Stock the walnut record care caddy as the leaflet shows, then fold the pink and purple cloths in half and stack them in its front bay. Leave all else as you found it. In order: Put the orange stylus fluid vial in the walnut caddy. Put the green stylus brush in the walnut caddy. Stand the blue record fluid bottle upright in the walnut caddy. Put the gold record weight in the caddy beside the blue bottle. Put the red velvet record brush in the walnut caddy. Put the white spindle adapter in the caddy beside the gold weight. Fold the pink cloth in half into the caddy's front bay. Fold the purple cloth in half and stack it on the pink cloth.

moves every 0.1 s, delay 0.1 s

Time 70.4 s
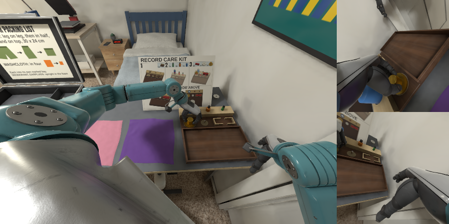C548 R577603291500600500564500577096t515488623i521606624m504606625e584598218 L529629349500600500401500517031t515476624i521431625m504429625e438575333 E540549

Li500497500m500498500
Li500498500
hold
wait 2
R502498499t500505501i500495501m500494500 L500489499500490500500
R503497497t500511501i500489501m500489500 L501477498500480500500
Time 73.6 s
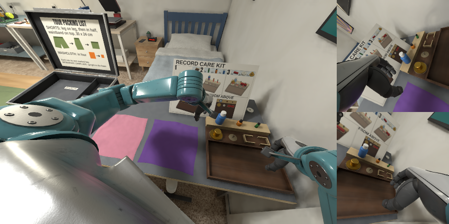C548 R583599286500600500564500577047t515516624i521578625m504578625e587596218 L534598334500600499436500423040t515481624i521426625m504426625e448576334 E540549

B504512571
B504513574
B503513577
B503513580
B504514581
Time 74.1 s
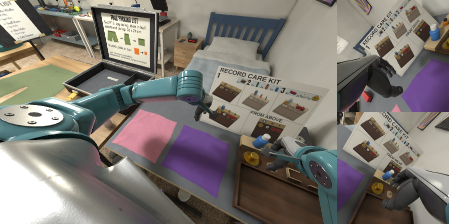C548 R583599286500600500564500577047t515516624i521578625m504578625e588596215 L534598334500600499436500423040t515481624i521426625m504426625e452576334 E540549

B504514582
B504514582
B504513581
B504513580
B504513579
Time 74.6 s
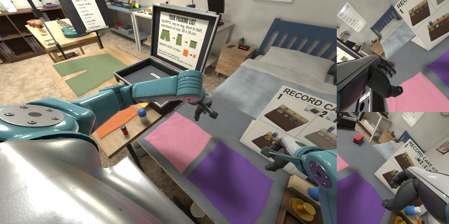C548 R583599286500600500564500577047t515516624i521578625m504578625e588596215 L534598334500600499436500423040t515481624i521426625m504426625e452576334 E540549

B504513577
B504513574
B503512570
B503511566
B503510562
